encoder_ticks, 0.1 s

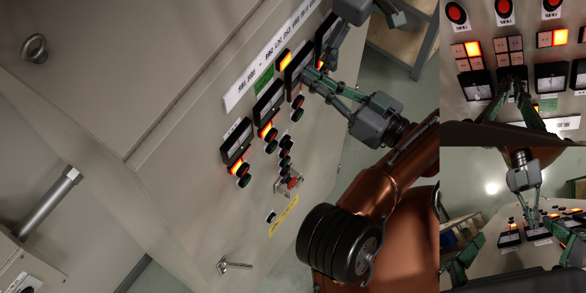R joints 166 61 -137 69 -31 115 -156, 371 -219 1785, 0 0 -100, 0 100 0, 138. L joints 159 22 -90 107 -111 94 -84, 414 -151 1684, 100 0 0, 0 93 38, 7. Torso joints 681. Camera 85 372 2925, 29 -22 -93, -78 -62 -9
3941,2738,490,2838,1698,3357,271,138,3853,2303,1024,3270,786,3123,1096,7,681

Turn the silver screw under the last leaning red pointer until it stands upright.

3940,2738,490,2837,1697,3357,270,138,3852,2302,1023,3269,784,3122,1099,0,681
